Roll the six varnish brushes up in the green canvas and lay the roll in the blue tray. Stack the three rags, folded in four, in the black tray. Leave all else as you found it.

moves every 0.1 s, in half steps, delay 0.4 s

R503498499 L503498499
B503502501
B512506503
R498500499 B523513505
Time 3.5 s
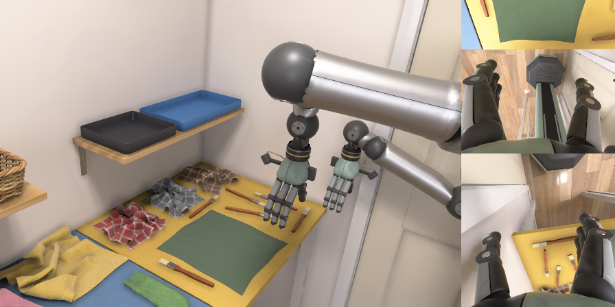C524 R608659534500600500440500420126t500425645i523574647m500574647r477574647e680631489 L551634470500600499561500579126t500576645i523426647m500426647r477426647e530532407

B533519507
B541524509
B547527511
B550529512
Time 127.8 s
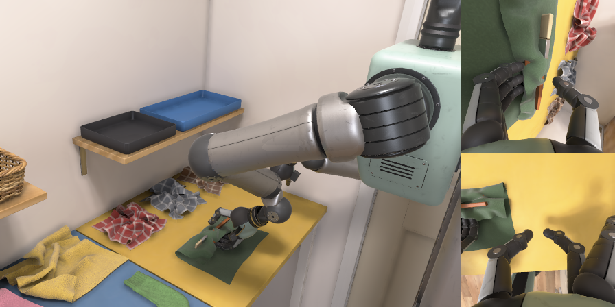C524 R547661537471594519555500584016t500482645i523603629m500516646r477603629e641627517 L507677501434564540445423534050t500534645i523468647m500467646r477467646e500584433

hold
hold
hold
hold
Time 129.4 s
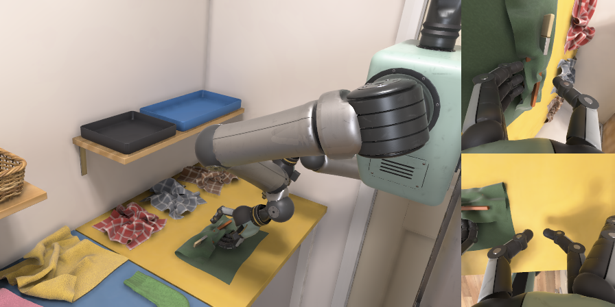C524 R547661537471594519555500584016t500482645i523603629m500516646r477603629e641627517 L509675500434564540445423533050t500535645i523467647m500467646r477467646e502582439

L514478491491500486500e488498485
L509474491487500482500
L504470488485500476500
L491468482485500476500e460448481
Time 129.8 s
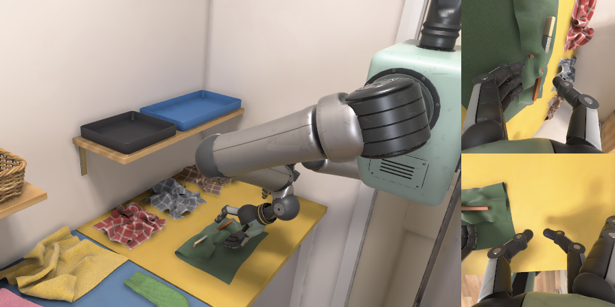C524 R547661537471594519555500584016t500482645i523603629m500516646r477603629e641627517 L513672498436567539442426534050t500535645i523467647m500467646r477467646e503586436

L479470471487500477500e453430477
L463474458488500480500e446420465
L451478447487500482500e447430442
L447478442489500483500e452448420
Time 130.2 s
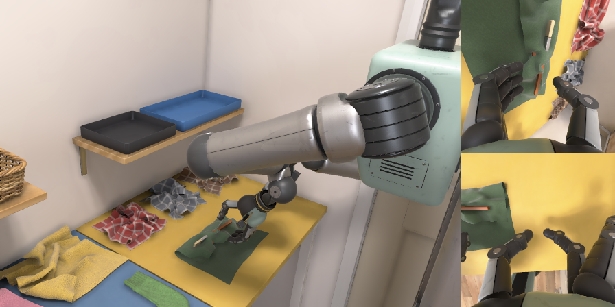C524 R547661537471594519555500584016t500482645i523603629m500516646r477603629e641627517 L514667495448580531432440541050t500535645i523467647m500467646r477467646e497580432

L446478440491500482500e459454410
L443478440491500482500e467460408
L442480442489500483500
L446482444491500484500
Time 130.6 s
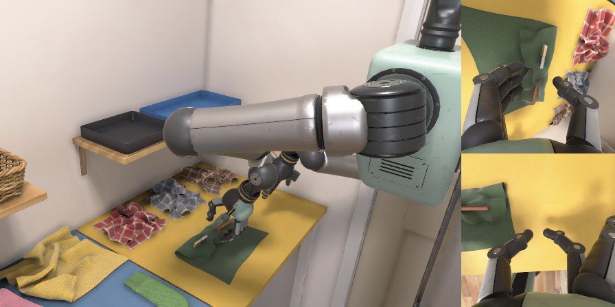C524 R547661537471594519555500584016t500482645i523603629m500516646r477603629e641627517 L506663486459588524425452546050t500535645i523467647m500467646r477467646e488568425

L455482453491500486500
L467486464494500490500
L480490478497500494500
L492496489
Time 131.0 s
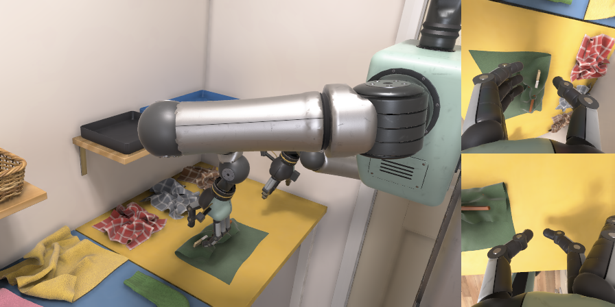C524 R547661537471594519555500584016t500482645i523603629m500516646r477603629e641627517 L492658472473595517419468549050t500535645i523467647m500467646r477467646e480558401

hold
hold
L501498498
R501500498 L503498499t500498500i500502500m500501500r500501500
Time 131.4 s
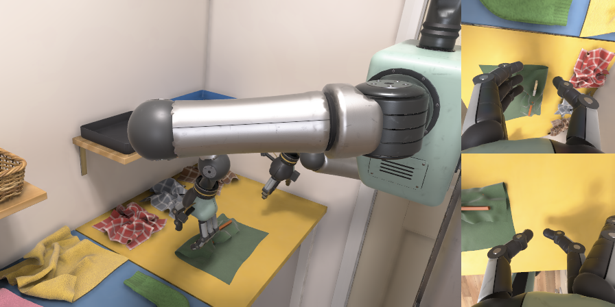C524 R547661537471594519555500584016t500482645i523603629m500516646r477603629e641627517 L487656466478596514417474550050t500535645i523467647m500467646r477467646e479555394

R492504494 L505502507496502498500t500495500i500505500m500505500r500505500
R481508488499500497500 L508506520496504495500m500508500r500508500
R466518479497500496500 L510512537492504489500t500494500i500505500m500505500r500504500
R451528472496500495500 L514518550490506485500t500494500i500505500m500505500r500504500
R443532463495500493500 L516524563487510482500t500494500i500505500m500505500r500504500
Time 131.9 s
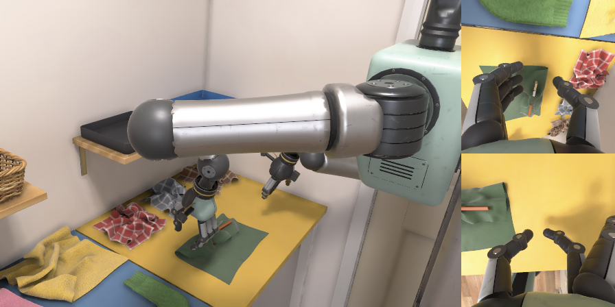C524 R547662536471594519555500584016t500482645i523603629m500516646r477603629e640627517 L487656466478597514417474550050t500534645i523468647m500467646r477467646e480556395

R439534461497500494500 L519528567488510480500t500497499i500502500m500502500r500502500
R448536466496500495500 L519528558489508483500t500498500i500501500
R461536470 L518528543492506489500i500501500m500501500r500502500
R478534482498500499500 L513528527497504494500t500496499i500502499r500501500
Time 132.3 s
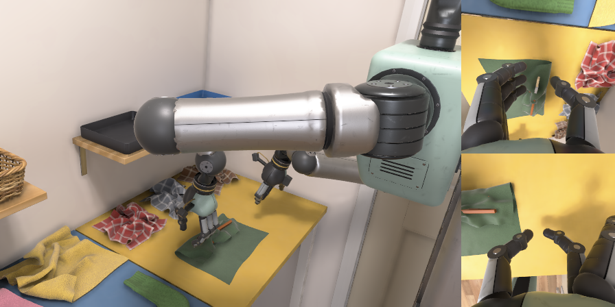C524 R538667531475595517555500584016t500482645i523603629m500516646r477603629e629628515 L489660475487599508418485555037t500528645i523474647m500473646r477473646e481558408

R490532488 L509526514t500499500i500501500
R499522493 L504518505500500500500m500501500r500501500e508504520
R500514496 L502512501e505502512
L502504501
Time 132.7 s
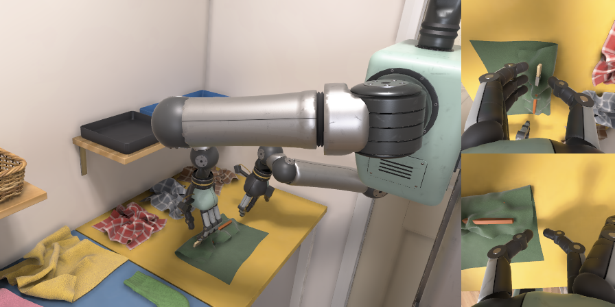C524 R527675525478597514555500584016t500482645i523603629m500516646r477603629e620630504 L493667487499600501420499560032t500525645i523476647m500476646r477476646e486563422

hold
R503498499
hold
hold
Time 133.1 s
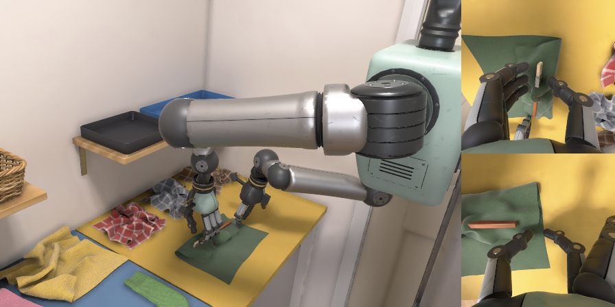C524 R526680524478597514555500584016t500482645i523603629m500516646r477603629e619630497 L494671488500600500420500560030t500524645i523477647m500477646r477477646e487564424

hold
hold
R502498501
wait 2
R501498498
hold
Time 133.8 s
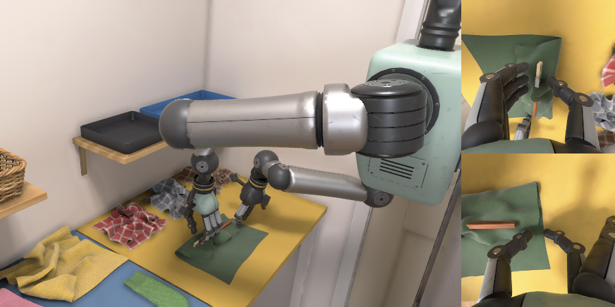C524 R526680524478597514555500584016t500482645i523603629m500516646r477603629e619630497 L494671488500600500420500560030t500524645i523477647m500477646r477477646e487564424

L502500501
R503500499 L502504501
R503504499 L503508499
R501508498 L501514498
R501508498 L501518498
R503510499 L503518499
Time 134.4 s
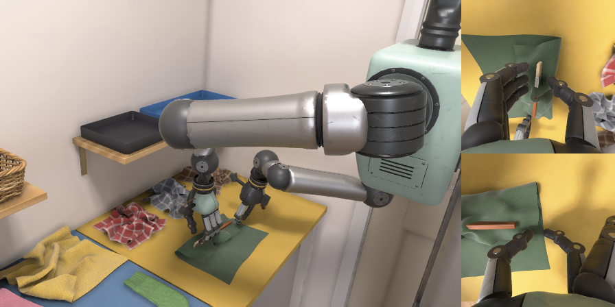C524 R526680524478597514555500584016t500482645i523603629m500516646r477603629e619630497 L494671488500600500420500560030t500524645i523477647m500477646r477477646e487564424

R503508499 L503514499
R502506501 L501510498
L501506498
hold
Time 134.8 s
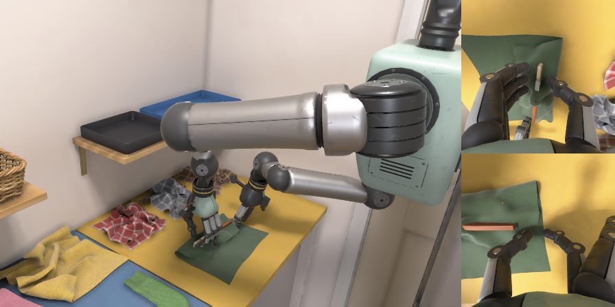C524 R526682524478597514555500584016t500482645i523603629m500516646r477603629e619630494 L494674488500600500420500560030t500524645i523477647m500477646r477477646e488566425

hold
hold
Lt500499500i500501500
Rt500499500 Lt500496500i500505500m500504500r500503500
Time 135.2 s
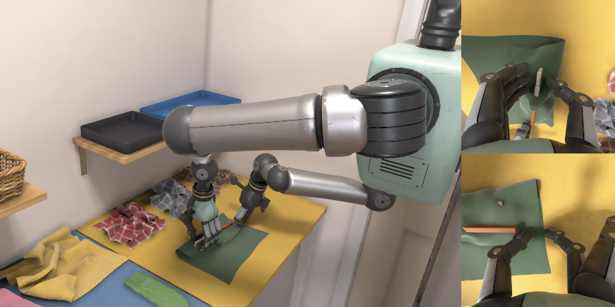C524 R526683524478596514555501584016t500483645i523603629m500516646r477603629e618630492 L494677488500600500420499560030t500524645i523477647m500477646r477477646e488567425

Lt500495500r500504500
Lt500495500i500505500m500505500
Rt500499501 Lt500495500i500505500m500505500r500504500
R503502499 Lt500495500i500505500m500504500r500504500
Lt500495500i500505500m500505500
Lt500495500i500505500m500505500r500504500
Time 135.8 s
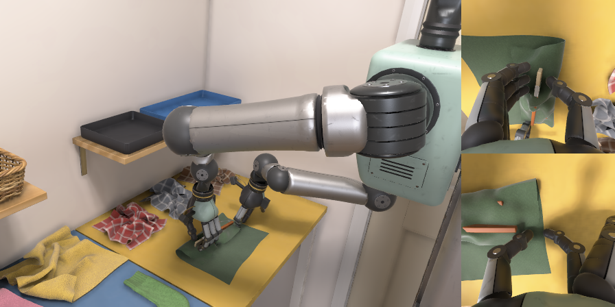C524 R526683524478597514555501584016t500482644i523603629m500516646r477603629e618630492 L494677488500600500420500560024t500521645i523480647m500480646r477479646e488567425

Lt500495500i500505500r500504500
Lt500495500i500506500m500505500
Lt500495500i500506500m500505500r500504501
R503504499501500498500 Lt500495500i500506500m500505500r500504501
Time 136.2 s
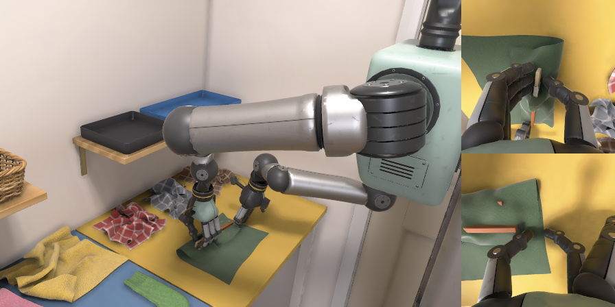C524 R526683524478596514555501584016t500483645i523603629m500516646r477603629e618630492 L494677488500600500420500560014t500516645i523486647m500485646r477483646e488567425

Lt500499500i500506500m500500499r500505500
Lt500498499i500502499m500502499r500501499
Lt500492497i500504498m500505498r500504498
Lt500487495i500506497m500507498r500506498
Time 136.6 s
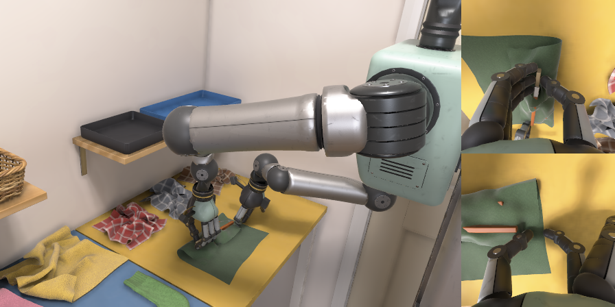C524 R526683524478596514555501584016t500483645i523603629m500516646r477603629e618630492 L494677488500600500420500560005t500512645i523492647m500489647r477487647e488567425

Lt500489495r500506498
Li500505498
hold
Rt500498501 Lt500490496
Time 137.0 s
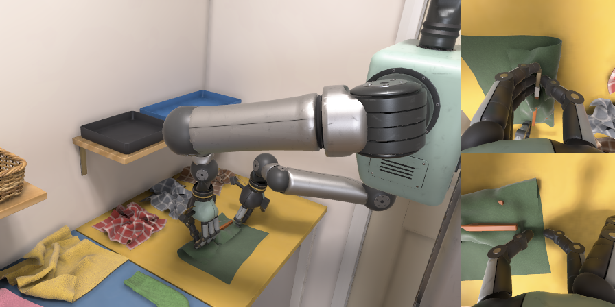C524 R526683524478597514555500584016t500483645i523603629m500516646r477603629e618630492 L494677488500600500420500560003t500511645i523494647m500490646r477489647e488567425

hold
hold
Lt500490495
Lm500508497r500505498
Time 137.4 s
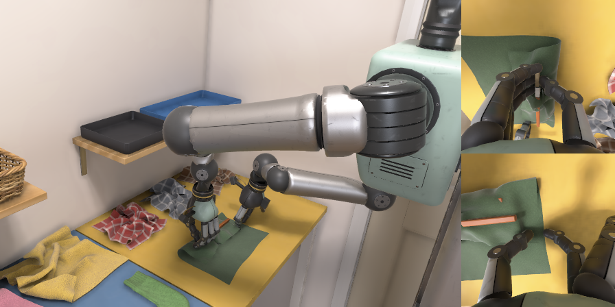C524 R526683524478597514555500584016t500483645i523603629m500516646r477603629e618630492 L494677488500600500420500560002t500509645i523498645m500489647r477490647e488567425

L499498497t500489495
L498498495i500503499
L496498491r500506498
L491498486
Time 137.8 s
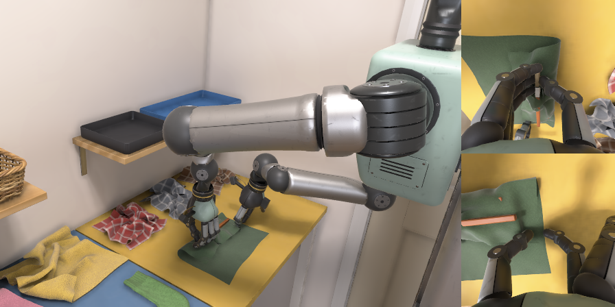C524 R526683524478597514555500584016t500483645i523603629m500516646r477603629e618630492 L494677488500600500420500560002t500509645i523498645m500489647r477490647e488567425

L490498485t500489495m500509497
L490498485
L491496486t500488495
L490496485t500488494i500502498
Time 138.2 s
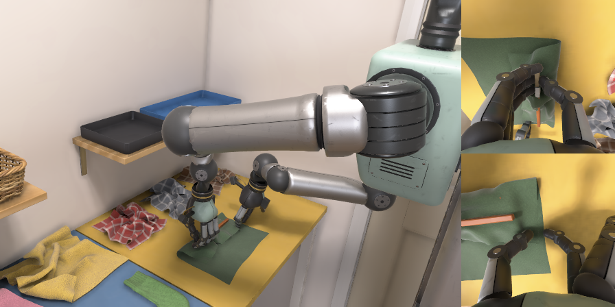C524 R526683524478597514555500584016t500483645i523603629m500516646r477603629e618630492 L493677487500600500420500560002t500509645i523498645m500489647r477490646e487567423

L490498485r500507497
Rt500498501 L491498484
L491496486
L490496485
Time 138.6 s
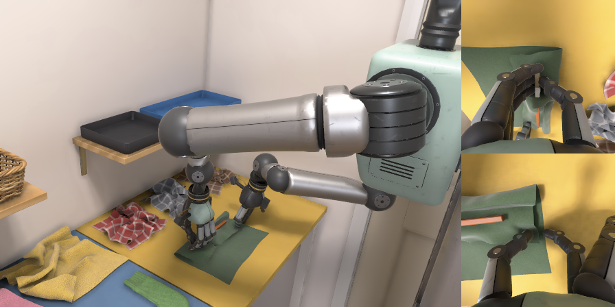C524 R526683524478597514555500584016t500483645i523603629m500516646r477603629e618630492 L490677484500600500420500560002t500509645i523499645m500489647r477490647e486566421

L492498489
L496498491
L498498495
hold
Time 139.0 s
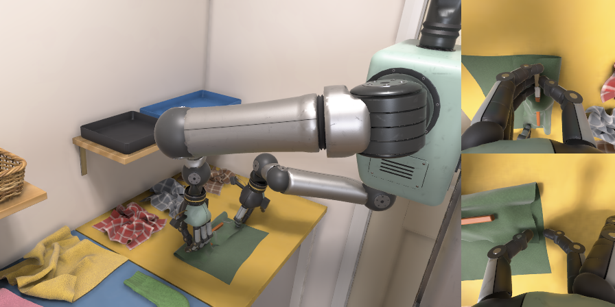C524 R526683524478597514555500584016t500482645i523603629m500516646r477603629e618630492 L488676481500600500420500560002t500509645i523499644m500489647r477490647e485566418

hold
hold
Rt500497501 L502498501
L502498501
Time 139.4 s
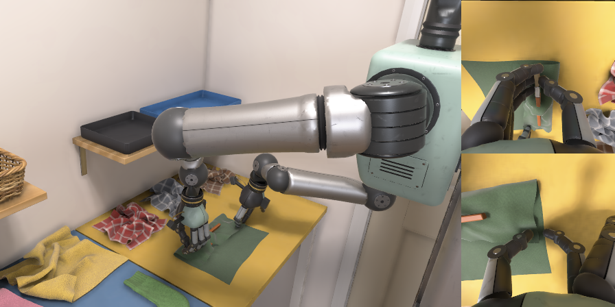C524 R526683524478597514555500584016t500483645i523603629m500516646r477603629e618630492 L487676479500600500420500560002t500508644i523499644m500489647r477490646e485566416

L501498503
hold
L502498501
L503498499
